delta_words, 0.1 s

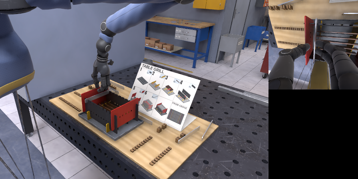R -193 525 1110, -15 97 17, 70 23 -68, 16, tips 0 -22 177, 15 16 178, -15 17 178. Base. Camera 725, 1 44 90, 100 -2 0

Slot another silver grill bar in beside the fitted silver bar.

R right 2 up 15 away 30 tipnear 1 cw 10 tipright 1 close 3t500503499i500499500m500501500 B500500500
